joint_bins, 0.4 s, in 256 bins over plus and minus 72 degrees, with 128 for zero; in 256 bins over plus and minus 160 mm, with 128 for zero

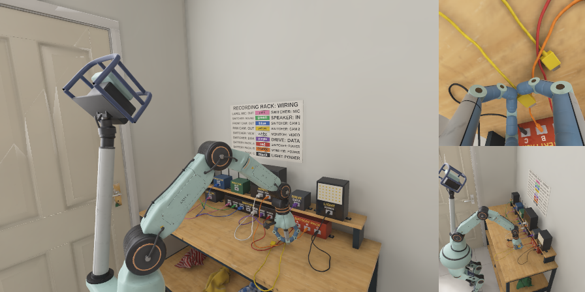R joints 20 31 89 -1 43 -48, 523 -212 39, 10 -11 -99, 86 51 3, 5, tips 0 1 131, 15 8 132, -11 6 131. Torso joints 233. Base. Camera -325 -626 628, 72 68 -15, 68 -73 -5

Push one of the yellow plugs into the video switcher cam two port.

129 124 131 131 128 126 0 128 131 127 125 126 127 131 126 127 128 128 128 128
